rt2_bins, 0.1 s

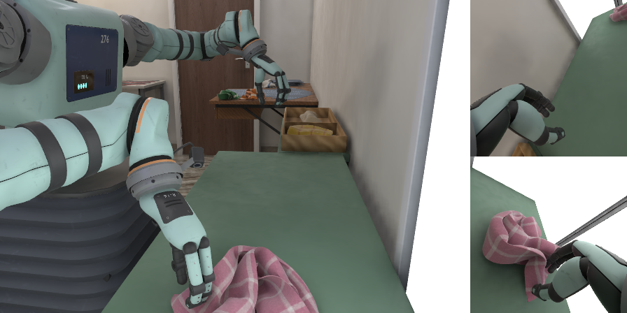R 378 -324 31, 1 -1 -100, 65 -76 1, 30, tips 13 18 105, 18 61 105, 4 61 105. L 438 214 172, 0 0 -100, -90 43 0, 29, tips 12 -18 104, 18 -60 105, 3 -60 105. Base. Camera 489 -668 297, -15 95 -29, 99 15 -1

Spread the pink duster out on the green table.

0 127 129 124 128 128 128 158 128 128 128 128 128 128 128 128 128 128 128 128 128 128 128 161 128 128 128 128 128 128 128 128 128 128 128 128
